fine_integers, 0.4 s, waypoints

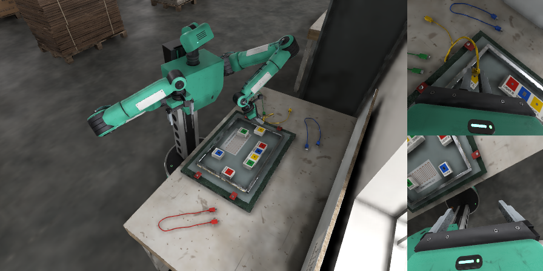R 334 -278 298, 0 0 -100, 0 -100 0, 110. L 467 183 99, 42 50 -76, 76 -65 0, 17. Base. Camera 1093 -696 1053, -56 41 -72, 61 79 -3
33368,-27823,29835,31411,-3,-36,11000,46654,18287,9864,-24484,-11331,-9035,1679,0,0,0

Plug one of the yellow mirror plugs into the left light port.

33341,-27818,29841,31398,-2,-29,11000,46508,18301,7591,-24537,-10675,-9690,0,1,9,-3
